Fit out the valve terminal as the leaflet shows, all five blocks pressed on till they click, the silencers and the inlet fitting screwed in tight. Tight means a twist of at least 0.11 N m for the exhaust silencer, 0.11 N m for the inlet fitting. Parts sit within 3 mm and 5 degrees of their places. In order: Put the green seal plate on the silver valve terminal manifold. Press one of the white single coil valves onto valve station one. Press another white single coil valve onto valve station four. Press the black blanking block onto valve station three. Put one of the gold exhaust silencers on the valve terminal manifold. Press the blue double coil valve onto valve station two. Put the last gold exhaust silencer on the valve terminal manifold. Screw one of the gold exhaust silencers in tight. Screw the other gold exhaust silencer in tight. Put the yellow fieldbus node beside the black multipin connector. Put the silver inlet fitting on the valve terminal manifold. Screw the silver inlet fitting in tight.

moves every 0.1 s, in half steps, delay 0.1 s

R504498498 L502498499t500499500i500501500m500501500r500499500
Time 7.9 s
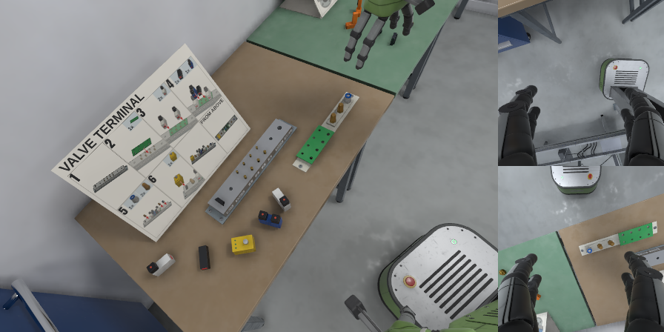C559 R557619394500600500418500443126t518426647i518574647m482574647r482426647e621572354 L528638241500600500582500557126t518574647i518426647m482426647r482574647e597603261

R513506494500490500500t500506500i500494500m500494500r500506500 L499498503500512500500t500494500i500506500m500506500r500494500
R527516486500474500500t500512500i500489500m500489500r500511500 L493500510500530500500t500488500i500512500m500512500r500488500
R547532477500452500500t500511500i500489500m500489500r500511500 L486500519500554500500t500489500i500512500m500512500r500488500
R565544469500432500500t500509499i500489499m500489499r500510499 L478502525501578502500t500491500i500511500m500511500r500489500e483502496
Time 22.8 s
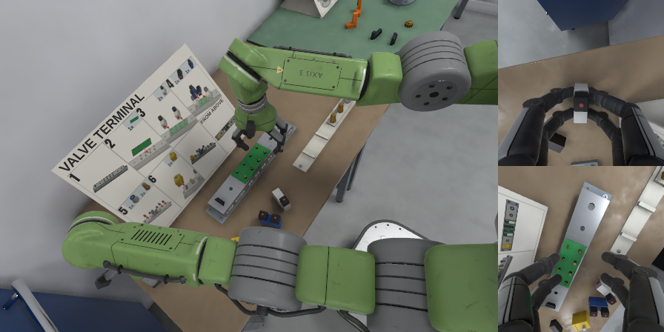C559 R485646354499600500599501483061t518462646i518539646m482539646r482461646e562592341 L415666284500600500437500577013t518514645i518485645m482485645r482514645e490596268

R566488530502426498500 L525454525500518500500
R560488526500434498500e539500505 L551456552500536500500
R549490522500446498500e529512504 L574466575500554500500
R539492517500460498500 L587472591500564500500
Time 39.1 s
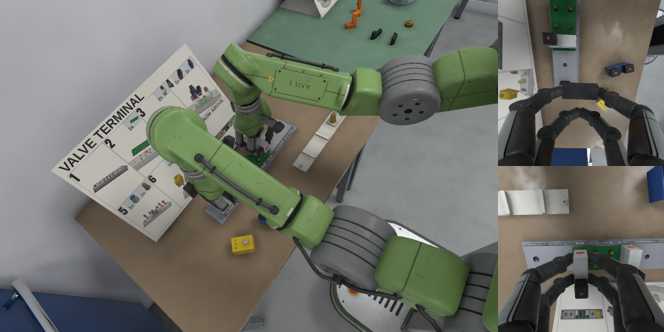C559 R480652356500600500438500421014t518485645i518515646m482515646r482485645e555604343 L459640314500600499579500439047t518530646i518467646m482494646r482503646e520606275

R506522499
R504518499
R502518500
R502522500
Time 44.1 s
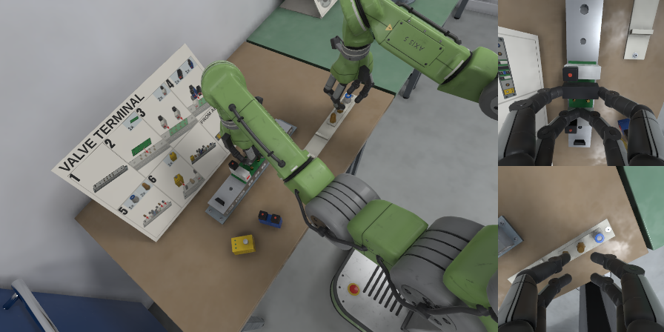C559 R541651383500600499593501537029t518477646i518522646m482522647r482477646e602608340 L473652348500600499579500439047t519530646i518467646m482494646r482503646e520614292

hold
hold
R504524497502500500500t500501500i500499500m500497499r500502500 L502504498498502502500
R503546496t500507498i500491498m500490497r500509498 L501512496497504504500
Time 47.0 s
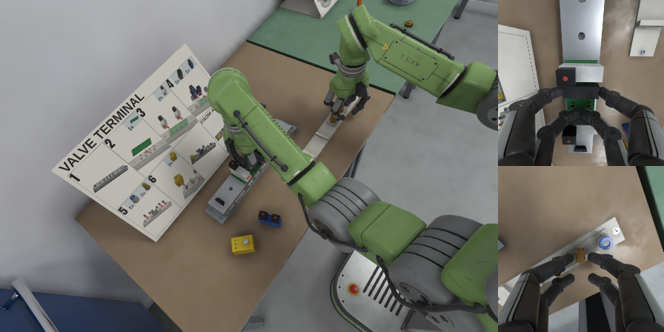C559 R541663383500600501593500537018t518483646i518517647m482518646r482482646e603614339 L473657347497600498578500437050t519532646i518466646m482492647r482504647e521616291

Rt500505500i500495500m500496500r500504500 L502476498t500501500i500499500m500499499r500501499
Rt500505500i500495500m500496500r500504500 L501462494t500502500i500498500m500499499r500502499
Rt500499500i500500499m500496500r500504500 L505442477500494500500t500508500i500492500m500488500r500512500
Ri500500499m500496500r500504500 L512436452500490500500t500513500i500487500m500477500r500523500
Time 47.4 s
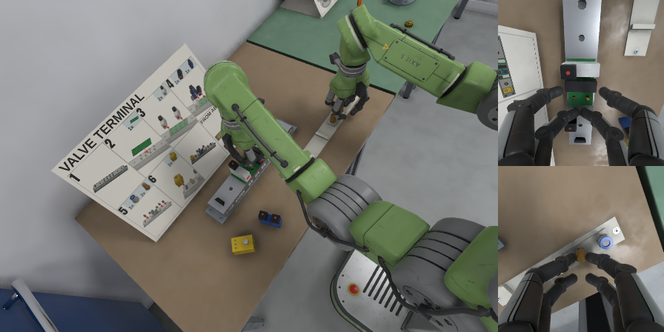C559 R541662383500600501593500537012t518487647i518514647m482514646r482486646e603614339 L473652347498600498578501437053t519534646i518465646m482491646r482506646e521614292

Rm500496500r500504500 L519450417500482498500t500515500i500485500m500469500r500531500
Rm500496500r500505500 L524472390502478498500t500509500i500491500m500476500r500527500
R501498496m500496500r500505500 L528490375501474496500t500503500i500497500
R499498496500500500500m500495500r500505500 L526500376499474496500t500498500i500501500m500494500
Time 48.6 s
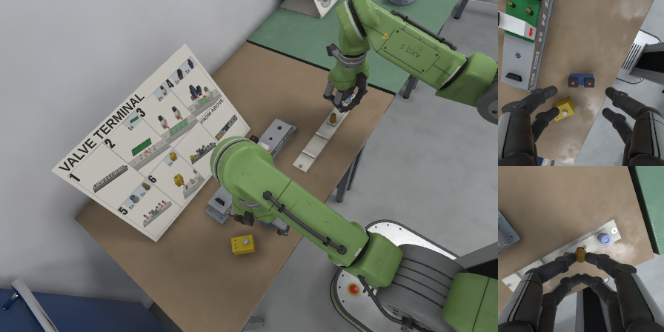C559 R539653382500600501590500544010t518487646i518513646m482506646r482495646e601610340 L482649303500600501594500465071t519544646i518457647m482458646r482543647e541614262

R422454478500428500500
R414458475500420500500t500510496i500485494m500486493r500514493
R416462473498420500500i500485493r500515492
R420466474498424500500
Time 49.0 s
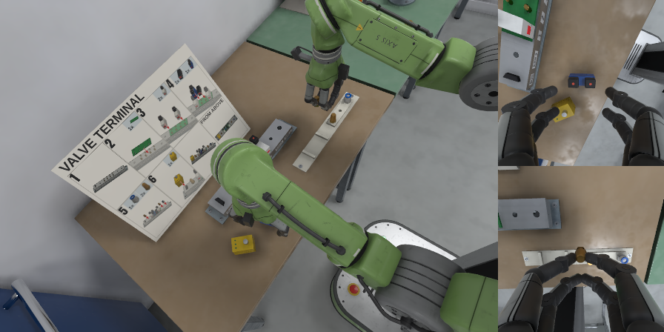C559 R523644378501600500556499583009t518487646i518513646m482506646r482495646e591602343 L482650303500600500594500465071t519544646i518457647m482458646r482543647e541615262

R431470479500432502500
R441474482500442502500 Le507458495
R456480486498456502500 Le507458495
R469486492498470502500 Le507458495
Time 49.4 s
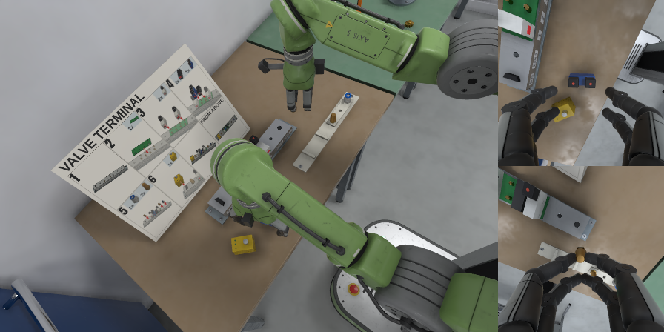C559 R509639373501600500514500599009t518487646i518512646m482506646r482495646e579594346 L482650303500600500594500465071t519544646i518457647m482458646r482543647e541615262

R485492496500484502500 Le507458495
hold
hold
R502498500500500502500
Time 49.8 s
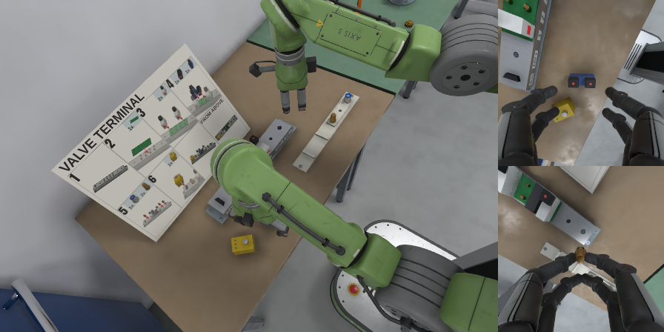C559 R506637373501600500504500600009t518487646i518512646m482506646r482495646e576592346 L482650303500600500594500465071t519544646i518457647m482458646r482543647e541615262

hold
L502504500
L504522501
L506542503e506520497
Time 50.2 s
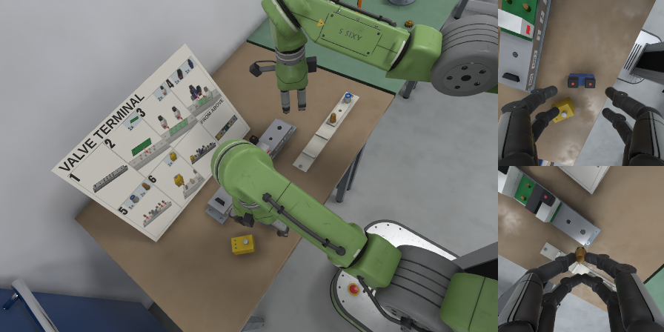C559 R506637373500600500504500600009t518487646i518512646m482506646r482495646e576592346 L482651303500600500594500466071t519544646i518457647m482458646r482543647e541615262

L504550503498500500500e510516497
L504544501e506512497
L502528500
L502512498
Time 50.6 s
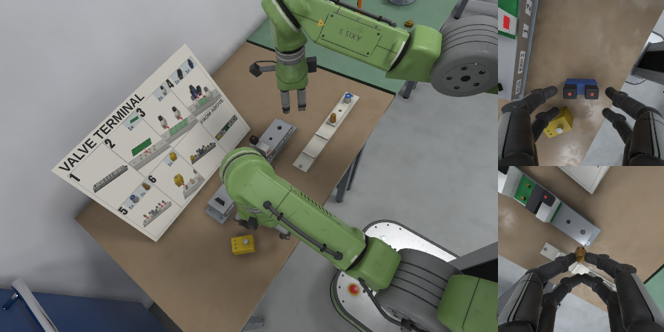C559 R506637373500600500504500600009t518487646i518512646m482506646r482495646e576592346 L483661304500600499594499465071t519544646i518457647m482458646r482543647e543619261

L502502498
L502502498
L502500500
hold
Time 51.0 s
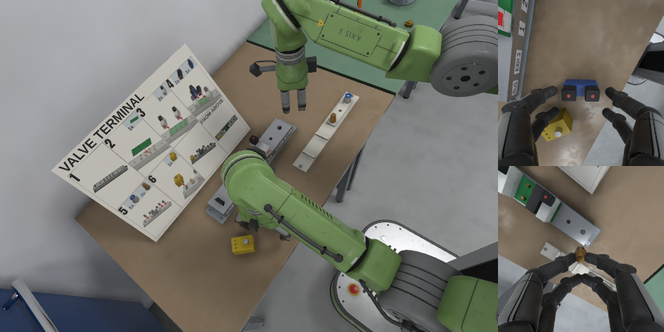C559 R506637373500600500504500600009t518487646i518512646m482506646r482495646e576592346 L482662304500600500594500465071t519544646i518457647m482457646r482543647e543620261

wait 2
Lt500495500i500505500m500505500r500495500
hold
Lt500495500i500505500m500505500r500495500
Lt500495500i500505500m500505500r500495500
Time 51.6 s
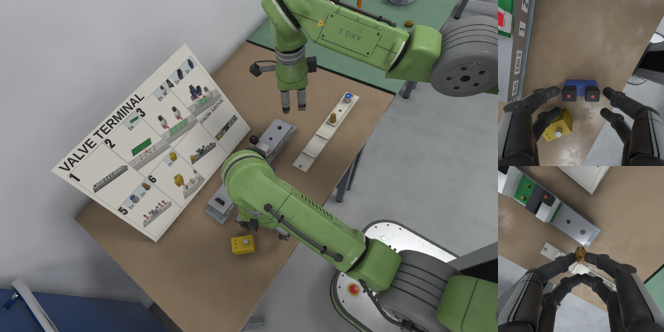C559 R506637373500600500504500600009t518487646i518512646m482506646r482495646e576592346 L482662304500600500594500465063t519539646i518460647m482461646r482539647e543620261

Lt500495500i500505500m500505500r500495500
Lt500495500i500505500m500505500r500495500
Lt500495500i500505500m500505500r500495500
Lt500495500i500505500m500505500r500495500
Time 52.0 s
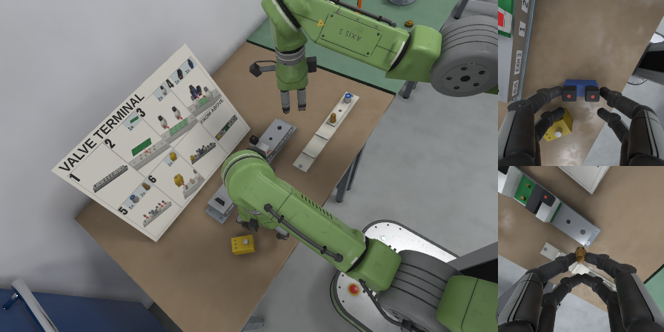C559 R506637373500600500504500600009t518487646i518512646m482506646r482495646e576592346 L482662304500600500594500465052t519534646i518466647m482466646r482534647e543620261

Lt500495500i500501500m500505500r500495500
Lt500501500m500505500r500495500
Lm500505500r500495500
Li500501500m500505500r500495500
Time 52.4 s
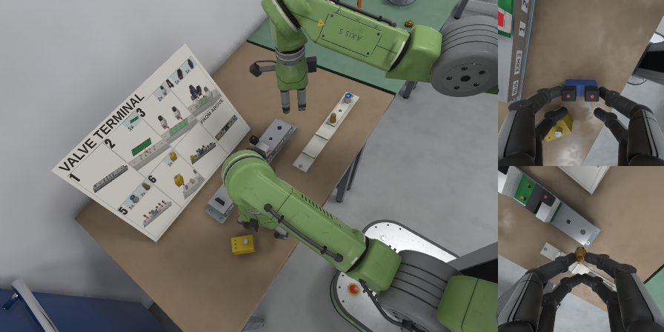C559 R506637373500600500504500600009t518487646i518512646m482506646r482495646e576592346 L482662304500600500594500465050t519532647i518466647m482471647r482529647e543620261

Lm500505500r500495500
Lm500505500r500495500
Lm500505500r500495500
Lm500505500r500495500
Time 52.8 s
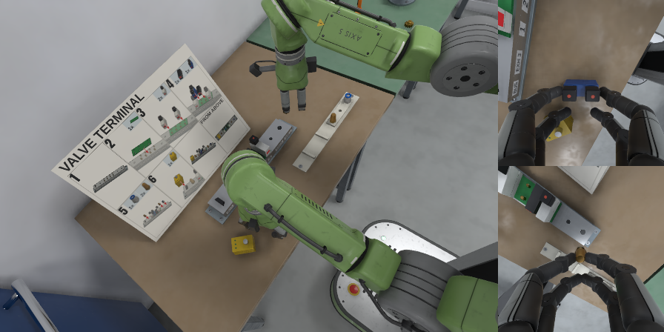C559 R506637373500600500504500600009t518487646i518512646m482506646r482495646e576592346 L482662304500600500594500465051t519533647i518466647m482478646r482522647e543620261

Lm500505500r500495500
Lm500505500r500495500
Lm500505500r500495500
Lm500505500r500495500
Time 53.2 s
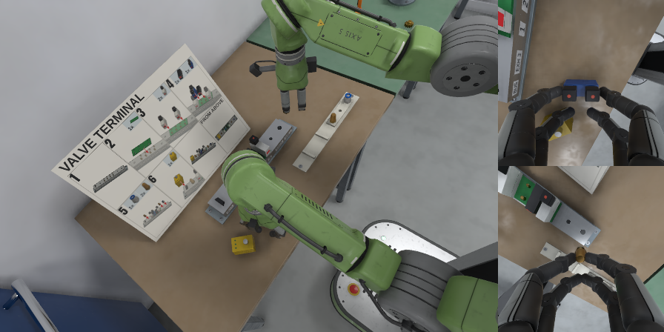C559 R506637373500600500504500600009t518487646i518512646m482506646r482495646e576592346 L482662304500600500594500465051t519533647i518466647m482483647r482517647e543620261

Lm500505500r500495500
Lm500505500r500495500
Lm500505500r500495500
Lm500505500r500495500
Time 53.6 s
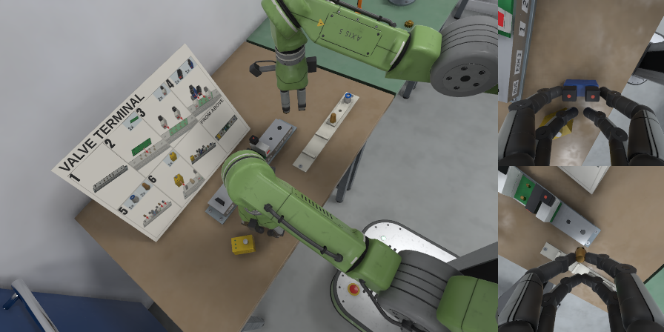C559 R506637373500600500504500600009t518487646i518512646m482506646r482495646e576592346 L482662304500600500594500465051t519533647i518466647m482489647r482512647e543620261

Lm500505500r500495500
Lt500499499i500502499m500501499r500498499
Lt500485496i500522494m500518489r500481489
Lt500471490i500541484m500534475r500465475
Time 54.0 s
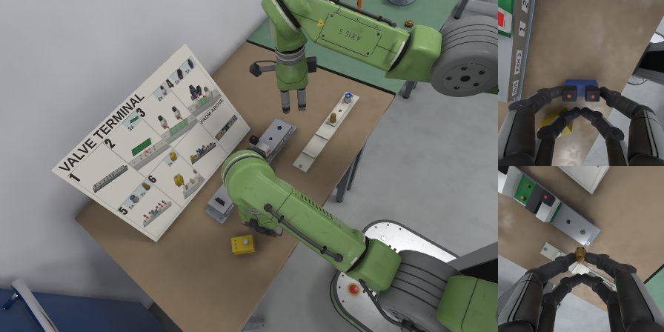C559 R506637373500600500504500600009t518487646i518512646m482506646r482495646e576592346 L482662304500600500594500465050t519533646i518467646m482493646r482507646e543620261

Lt500463484i500551474m500543464r500457464
Li500549474m500541466r500459465
Lt500463484i500550474m500542466r500458465
hold
L502486500
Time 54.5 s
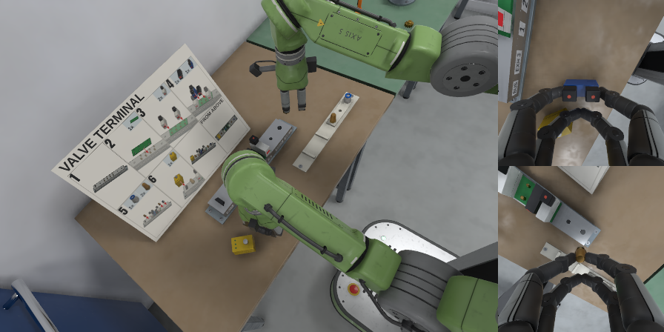C559 R506637373500600500504500600009t518487646i518512646m482506646r482495646e576592346 L482662304500600500594500465045t519530645i518469646m482496644r482505645e543620261

L502466500
L502438500
L502410500
L501398508500520500500
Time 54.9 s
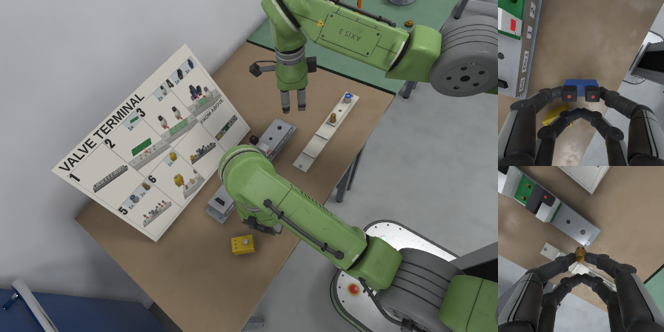C559 R506637373500600500504500600009t518487646i518512646m482506646r482495646e576592346 L482655304500600500594500465045t519530645i518469646m482496644r482505645e542616261

L497404525500554500500
L495430537500582498500
L492462545500598498500
R502500500 L492486547500606500500
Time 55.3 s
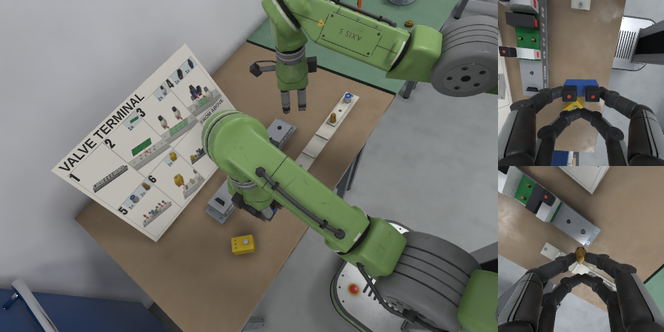C559 R506637373500600500504500600009t518487646i518512646m482506646r482495646e576592346 L482637308500600500578500437045t519530645i518469646m482496644r482505645e539602264

Re500498500 L492496549502610500500e474496530
Re500496500 L492498547502610500500e474502532
L492498547502608500500
L492498547502608500500
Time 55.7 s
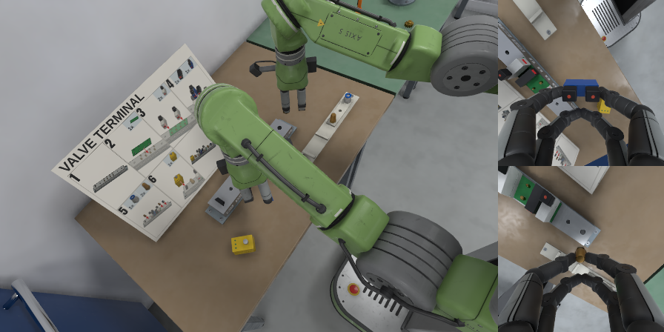C559 R506638373500600500504500600009t518487646i518512646m482506646r482495646e576592346 L479636318501600500513499401045t519530645i518469646m482496644r482505645e534599270

L494498549502608502500
Re498498500 L494498547502608502500e480490531
Re498496500 L492498547500608502500e478496533
L492498547500610500500
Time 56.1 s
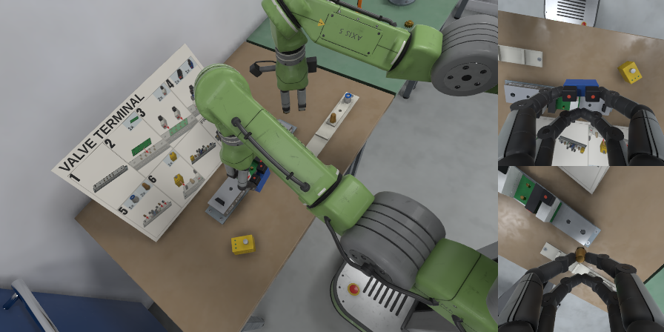C559 R506637373500600500504500600009t518487646i518512646m482506646r482495646e576592346 L478636328501600500441500420045t519530645i518469646m482496644r482505645e530596276

L492498547502610500500
L492498547502608500500
L492498547502608502500
L494500547502606502500
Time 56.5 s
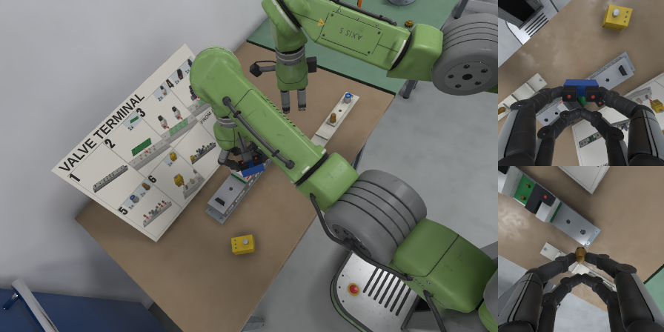C559 R506638373500600500504500600009t518487646i518512646m482506646r482495646e576591346 L475636338501600499401501484045t519530645i518469646m482496644r482505645e525592283

L495508541502598500500
L497522535502580500500
L497542523502554502500
L499548510502530502500
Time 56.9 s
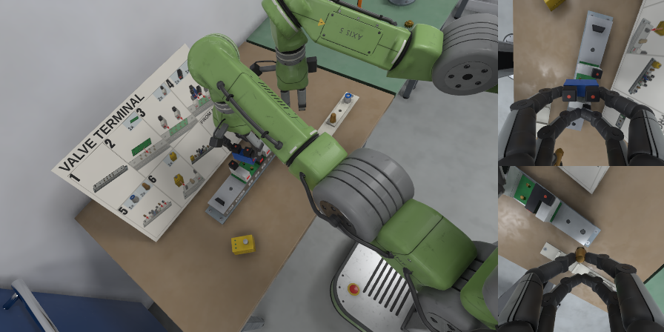C559 R506637373500600500504500600009t518487646i518512646m482506646r482495646e576591346 L474638347501600499413501550045t519530645i518469646m482496644r482505645e522589289

L500542502
L502528498
L502516498
L502506498500500500500
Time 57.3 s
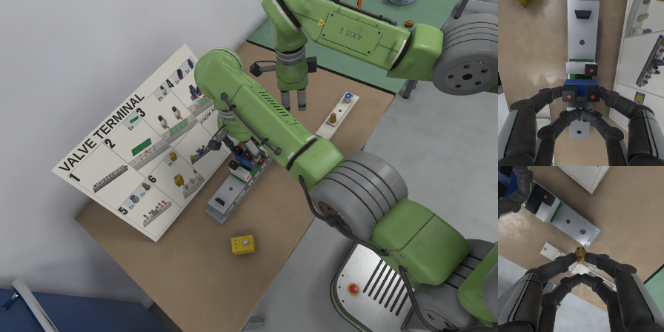C559 R506638373500600500504500600009t518487646i518512646m482506646r482495646e576591346 L473647349500600499421500561045t519530645i518469646m482496644r482505645e522593290

hold
hold
L502500498
hold
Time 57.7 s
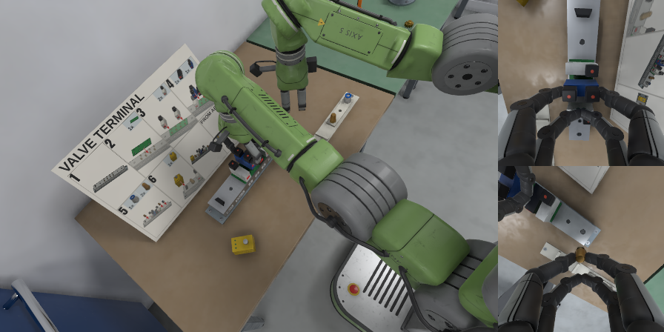C559 R506638373500600500504500600009t518487646i518512646m482506646r482495646e576591346 L473648349500600499421501561045t519530645i518469646m482496644r482505645e522593290

hold
hold
L502506498504502499500
L501516496508504497500i501550474
L503520496i501550474
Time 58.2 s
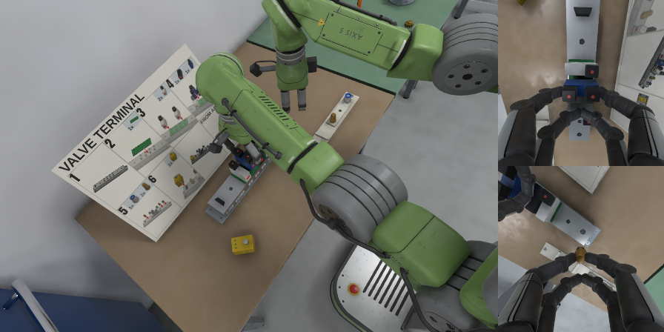C559 R506638373500600500504500600009t518487646i518512646m482506646r482495646e576591346 L473649349501600501422500562045t519530645i518469646m482496644r482505645e522594289

L502518498i501550474
L502518500i501550474
L502520500i501550474
L504520497i501550474
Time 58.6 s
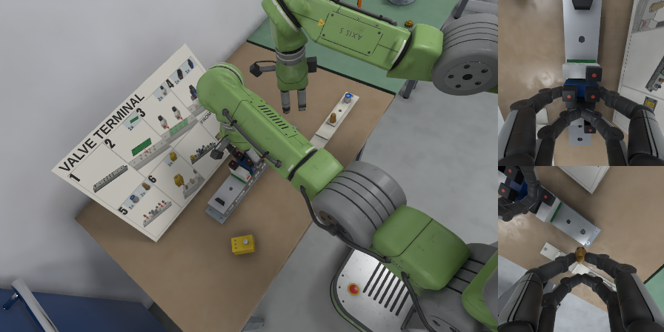C559 R506637373500600500504500600009t518487646i518512646m482506646r482495646e576591346 L473653349502600503422500563045t519530645i518469646m482496644r482505645e523597288

L504526497t499465485i502550474
Li502550474
hold
L502514498
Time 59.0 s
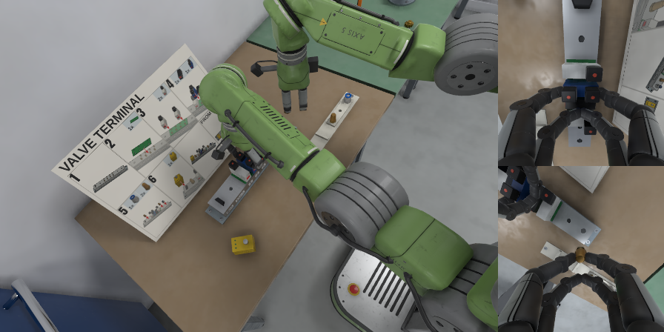C559 R506637372500600500504500600009t518487646i518512646m482506646r482495646e576591346 L473653349500600503422499562045t519529645i518469645m482496644r482505645e522597288

L504504497
L504498497
L504492497
L504492497
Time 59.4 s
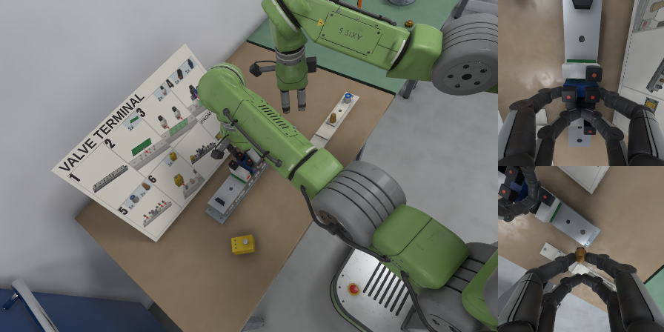C559 R505638373500600500504500600009t518487646i518512646m482506646r482495646e576591346 L473653349501600502422500562045t518530645i518469645m482496644r482505645e522597288

L504492497
hold
hold
R518498514500506500500 L502494498t500472490i500540484m500533477r500466476
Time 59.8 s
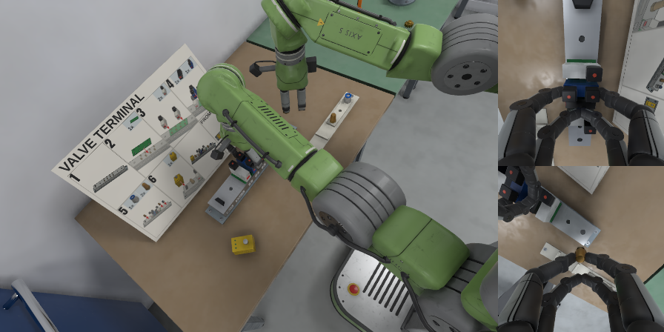C559 R506638373500600500504500600009t518487646i518512646m482506646r482495646e576591346 L473653349502600503422500562045t518530645i518469646m482496644r482505645e523597288

R536498530500512500500 Lt500490498i500515497m500513494r500487494
R557498549500520500500 Lt500501500i500500501m500500501r500500501
R573498565500528500500 L504490499t500501500i500499500m500499500r500501500
R585500578500532500500 L504474499t500501499i500499499m500499499r500501499
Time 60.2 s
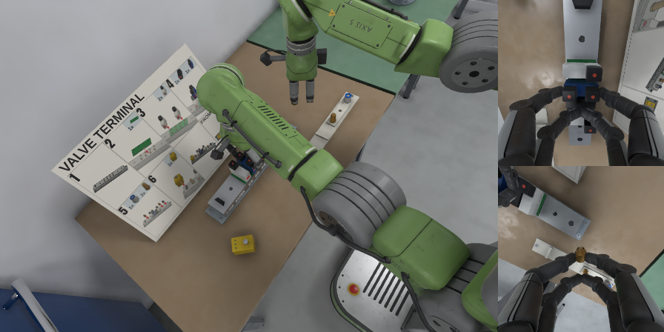C559 R514637380500600500514500599009t518487646i518512646m482506646r482495646e580592347 L474653348502600503422500562049t518532646i518468647m482494646r482507646e523597288

R590500583500534500500 L508456501500494500500t500501500i500498500m500499499r500501499
R592500585500534498500 L526452513498464500500t500505500i500495500m500493500r500506500
R590498583500534498500 L550460524498434498500t500511501i500489500m500481501r500519501e516486512
R585498580502532498500 L567474534496410499500t500513500i500488500m500472501r500527501
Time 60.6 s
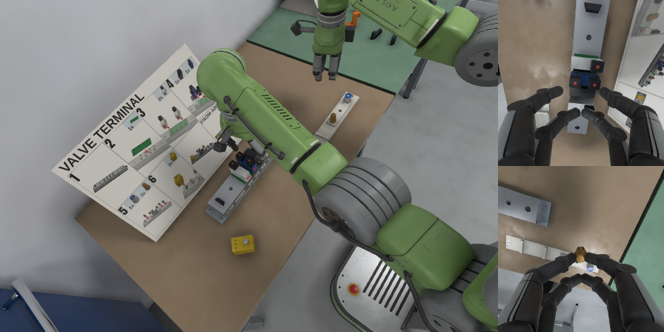C559 R531637397500600499537501593009t518487646i518512646m482506646r482495646e589593350 L477645350501600503413500549056t518536646i518464646m482490645r482510645e523594288

R580500572502530498500 L575488536496400499500t500508501i500492500m500474501r500526501
R573502565502528498500 L578498538498396498500t500501500i500498500
R564498560502526500500 L578500538498394498500t500497500i500502500
R555498551502522500500 L578500538498394498500t500496500i500503500
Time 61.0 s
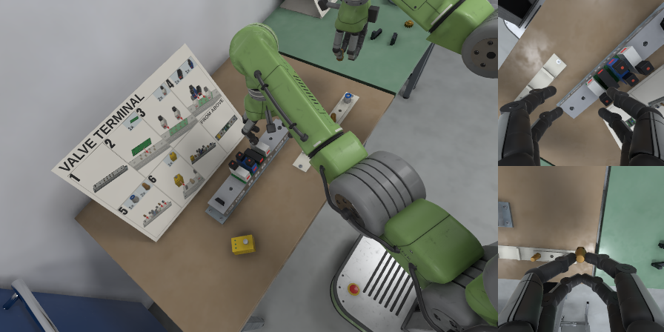C559 R545638411500600499554501584009t518487646i518512646m482506646r482495646e594593354 L490642357500600502400501491075t518546647i518455646m482464646r482536647e529596291

R548498542500518500500 L578498538498394498500t500496500i500504500m500498500r500502500
R536498532500514498500 L576498538500394498500
R525498523502510498500 L576498538500394498500t500498500
R513498510 L578500538500394500500e524512529
